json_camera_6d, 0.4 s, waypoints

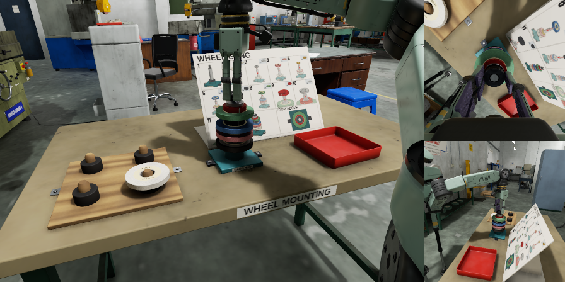R 57 -127 665, 3 90 43, 32 -41 85, 40. Base. Camera 359, -3 -90 -42
{"arm": {"position": [0.057, -0.127, 0.665], "rotation": [-0.948, -0.112, 0.298, 0.317, -0.413, 0.854], "gripper": 0.040}, "base": [0.000, 0.000, 0.000]}

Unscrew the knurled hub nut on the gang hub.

{"arm": {"position": [0.057, -0.127, 0.665], "rotation": [-0.934, 0.175, -0.313, -0.357, -0.388, 0.849], "gripper": 0.032}, "base": [0.000, 0.000, 0.000]}
